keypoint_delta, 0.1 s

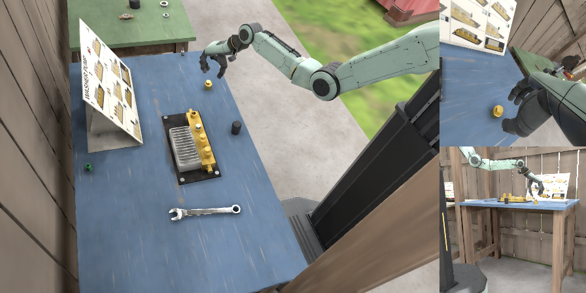R 68 877 1043, 0 100 1, -84 0 54, 45, tips 20 24 149, 31 88 150, 9 88 150, -13 48 80. Base. Camera 1817, 9 80 60, 99 -11 0

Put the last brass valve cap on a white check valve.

R498503499496500502504500497t500500500r500500500 B500500500
